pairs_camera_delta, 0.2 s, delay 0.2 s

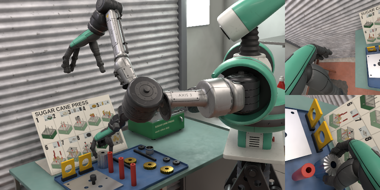R -180 274 1592, 4 96 26, -99 1 10, 44, tips 15 17 124, 24 76 125, 6 75 125, -10 41 57, -21 41 53. L -185 -86 1146, 4 96 26, 94 5 -32, 96, tips 15 12 123, 21 -106 124, 4 -106 125, -13 -107 122, -28 -104 102. Base. Camera 739, -4 -96 -26

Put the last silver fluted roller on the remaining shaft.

R: position x=+13 y=-48 z=+9 rotation rx=+0.1 ry=+2.9 rz=+0.6 grip=-15 thumb thumb_x=+3 thumb_y=+39 thumb_z=-13 index index_x=-2 index_y=-22 index_z=-5 middle middle_x=+0 middle_y=-19 middle_z=-6 ring ring_x=-1 ring_y=+1 ring_z=-1 little little_x=+0 little_y=+1 little_z=-2 | L: position x=+0 y=+0 z=-1 | base forward=+0 left=+0 turn_left=+0.0
